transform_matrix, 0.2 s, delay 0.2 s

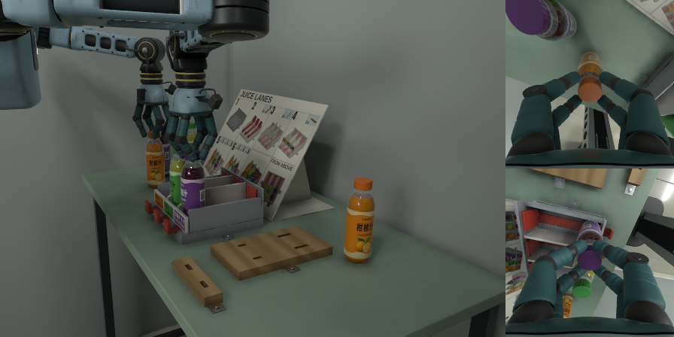R 399 -17 183, 0 0 -100, -97 -23 0, 6, tips 19 -10 130, 19 12 130, -19 12 130, -19 -12 130. L 431 340 159, 0 0 -100, 44 -90 0, 23, tips 19 19 131, 19 -20 130, -19 -19 131, -19 19 130. Base. Camera 63 -836 397, 49 83 -27, 86 -50 1
right matrix: 0.225 -0.974 0.005 0.399 -0.974 -0.225 0.001 -0.017 0.000 -0.005 -1.000 0.183; gripper: 0.006; thumb: 0.019 -0.010 0.130; index: 0.019 0.012 0.130; middle: -0.019 0.012 0.130; ring: -0.019 -0.012 0.130
left matrix: 0.898 0.440 -0.004 0.431 0.440 -0.898 0.000 0.340 -0.003 -0.001 -1.000 0.159; gripper: 0.023; thumb: 0.019 0.019 0.131; index: 0.019 -0.020 0.130; middle: -0.019 -0.019 0.131; ring: -0.019 0.019 0.130
base: 0.000 0.000 0.000

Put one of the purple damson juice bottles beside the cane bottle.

right matrix: 0.224 -0.974 0.007 0.399 -0.974 -0.224 0.003 -0.017 -0.001 -0.007 -1.000 0.180; gripper: 0.000; thumb: 0.019 -0.005 0.129; index: 0.019 0.003 0.127; middle: -0.019 0.004 0.128; ring: -0.019 -0.005 0.127
left matrix: 0.898 0.440 -0.001 0.431 0.440 -0.898 0.001 0.340 -0.001 -0.001 -1.000 0.160; gripper: 0.025; thumb: 0.019 0.021 0.131; index: 0.019 -0.020 0.132; middle: -0.019 -0.021 0.131; ring: -0.019 0.021 0.131
